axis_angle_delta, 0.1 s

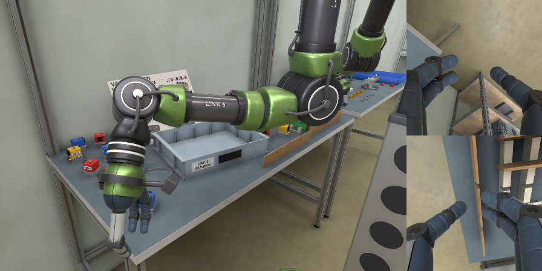R 322 -608 100, 10 0 -99, 99 1 10, 18, tips 0 -18 146, 12 17 147, -12 17 147. L 174 562 154, 0 1 -100, -64 76 1, 40, tips 0 29 145, 12 -28 146, -12 -28 146. Base. Camera -175 713 512, 67 -62 -41, -67 -74 1

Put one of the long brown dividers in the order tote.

right position: -0.1 0.2 0.2; rotation: -0.75 -0.66 -0.05 0.2; gripper: 1.8; thumb: 0.0 0.0 0.0; index: 0.0 0.0 0.0; middle: 0.0 0.0 0.0
left position: -0.1 0.3 -0.1; rotation: -0.95 -0.30 0.01 0.2; gripper: 4.0; thumb: 0.0 0.0 0.0; index: 0.0 0.0 0.0; middle: 0.0 0.0 0.0
base: 0.9 -1.5 1.3
